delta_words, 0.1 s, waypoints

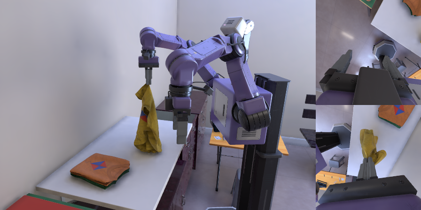R -44 238 1124, 0 100 0, -99 0 -13, 2. L 68 303 670, 0 100 0, -4 0 100, 94. Base. Camera 610, 0 30 95, 100 0 0

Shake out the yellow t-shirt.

R right 15 up 55 away 8 cw 9 close 2 L right 1 away 1 B500500501
